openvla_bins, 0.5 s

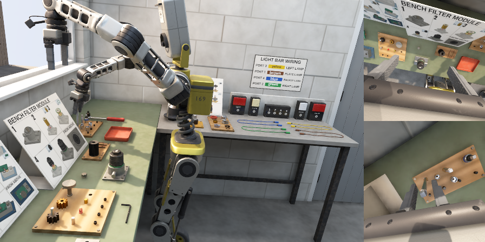R -574 -55 1480, -33 87 37, 26 -29 92, 33. L -448 -207 982, -9 94 32, -2 -32 95, 110. Base. Camera 605, 9 -94 -32

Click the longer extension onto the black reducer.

127 145 134 128 128 128 76 128 128 128 128 128 128 255 128 128 128
